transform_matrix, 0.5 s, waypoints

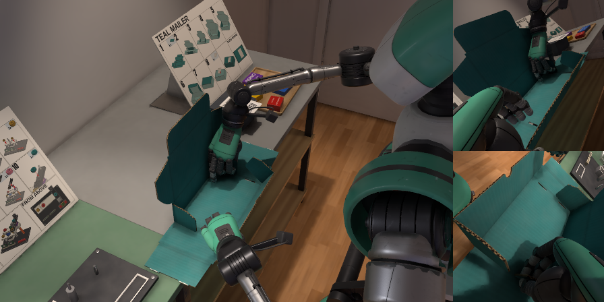R 522 -126 767, 6 -27 -96, 1 96 -27, 0, tips 16 44 124, 22 56 120, 3 59 116, -12 106 121, -27 89 109. L 392 139 808, 13 -38 -91, -74 58 -35, 50, tips 15 -15 124, 21 -79 125, 4 -80 125, -12 -80 122, -27 -82 109. Base. Camera 83 734 1635, 36 -68 -64, -89 -46 -1
right matrix: -0.998 0.011 0.055 0.522 -0.005 0.963 -0.270 -0.126 -0.056 -0.269 -0.961 0.767; gripper: 0.000; thumb: 0.016 0.044 0.124; index: 0.022 0.056 0.120; middle: 0.003 0.059 0.116; ring: -0.012 0.106 0.121; little: -0.027 0.089 0.109
left matrix: -0.664 -0.736 0.131 0.392 -0.719 0.581 -0.382 0.139 0.205 -0.348 -0.915 0.808; gripper: 0.050; thumb: 0.015 -0.015 0.124; index: 0.021 -0.079 0.125; middle: 0.004 -0.080 0.125; ring: -0.012 -0.080 0.122; little: -0.027 -0.082 0.109
base: 0.000 0.000 0.000

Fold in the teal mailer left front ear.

right matrix: -1.000 0.013 0.027 0.524 0.004 0.955 -0.298 -0.131 -0.030 -0.297 -0.954 0.754; thumb: 0.021 0.072 0.108; index: 0.021 0.046 0.115; middle: 0.005 0.049 0.112; ring: -0.013 0.111 0.120; little: -0.027 0.088 0.109
left matrix: -0.721 -0.630 0.288 0.464 -0.690 0.614 -0.383 0.103 0.064 -0.475 -0.878 0.821; index: 0.022 -0.078 0.125; little: -0.027 -0.082 0.110
